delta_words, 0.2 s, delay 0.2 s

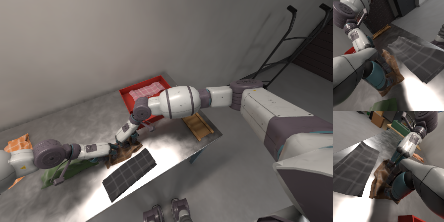R -205 651 246, -2 100 -2, -87 -3 -48, 14, tips 22 44 152, 30 77 154, 6 79 154. L -301 651 165, 4 100 2, -87 5 -49, 15, tips 22 -43 151, 30 -77 154, 6 -79 153. Base. Head -14 54. Camera 672, 0 81 58, 100 0 0

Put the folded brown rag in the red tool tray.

R left 4 down 3 near 1 tipnear 1 tipleft 1 close 12t501511497i500491498m500495499 L right 3 down 1 away 3 tipright 1 close 10t501488497i500508498m500504499 B500500500 E501500
